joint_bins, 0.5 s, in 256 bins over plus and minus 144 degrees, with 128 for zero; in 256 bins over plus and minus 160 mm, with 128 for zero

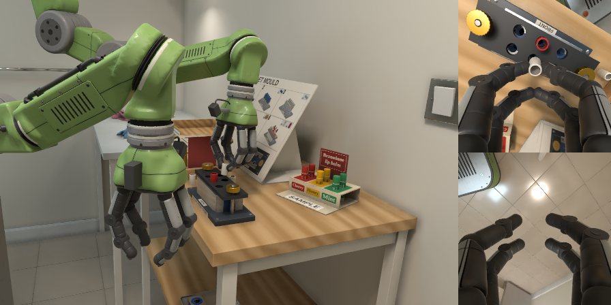R joints 11 20 -8 104 109 161 110, 495 -276 74, 0 0 -100, 98 -21 0, 28, tips 18 -22 147, 18 22 147, -18 22 147, -18 -22 147. L joints -10 14 43 46 136 135 106, 564 83 94, -8 -9 -99, -81 58 1, 10, tips 18 13 146, 18 -13 146, -18 -6 143, -18 6 143. Torso joints 826. Base. Camera 649 -741 346, -11 96 -26, 99 12 4

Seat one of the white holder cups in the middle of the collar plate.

128 128 128 128 128 128 128 58 128 128 128 128 128 128 128 128 128 128 128 128 128 129 127 128 129 127 128 0 128 128 128 128 128 128 128 128 128 128 128 128 128 128 128 128
